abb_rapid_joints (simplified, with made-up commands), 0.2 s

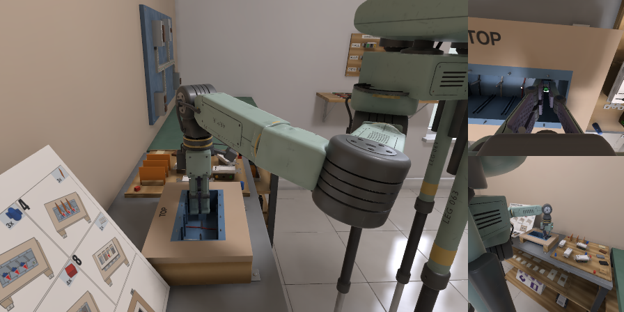R joints -53 95 81 122 81 95 118, 628 -54 39, 0 0 -100, -11 -99 0, 8. Torso joints 592. Base. Camera 700 553 405, -23 -90 -37, -97 23 2
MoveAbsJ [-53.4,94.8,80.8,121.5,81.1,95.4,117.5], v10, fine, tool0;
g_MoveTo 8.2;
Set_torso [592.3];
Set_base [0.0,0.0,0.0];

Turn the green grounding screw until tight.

MoveAbsJ [-52.8,93.5,80.1,121.7,81.9,96.7,141.9], v30, fine, tool0;
Set_base [0.0,0.1,0.0];
